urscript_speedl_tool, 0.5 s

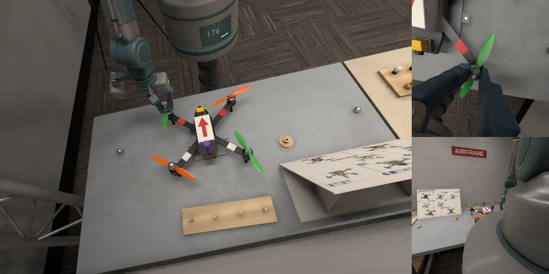R -233 564 418, 0 100 0, -100 0 -9, 21. Base. Camera 684, -11 89 45, 99 12 0

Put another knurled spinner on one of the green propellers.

speedl(in_tool([-0.003, 0.005, 0.001, 0.00, 0.00, 0.17]), a=5)
rq_move(166)
set_base([0.000, 0.000, 0.000])
